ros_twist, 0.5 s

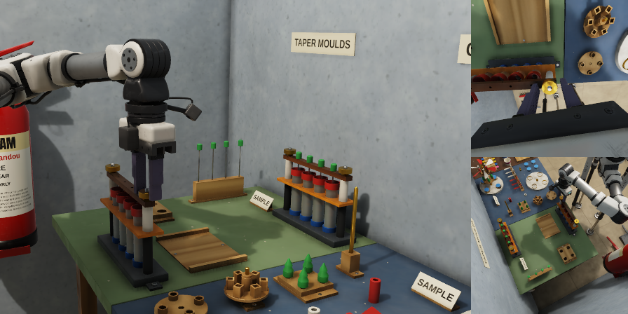R 510 -169 972, 0 0 -100, -37 -93 0, 42. Base. Camera -181 -710 1237, 86 46 -23, 48 -88 3

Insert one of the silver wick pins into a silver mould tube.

twist: {linear: {x: 0.139, y: 0.051, z: 0.113}, angular: {x: -0.03, y: -0.13, z: 0.46}}
gripper: {position: 0.034}
cmd_vel: {linear: {x: 0.000, y: 0.000}, angular: {z: 0.000}}
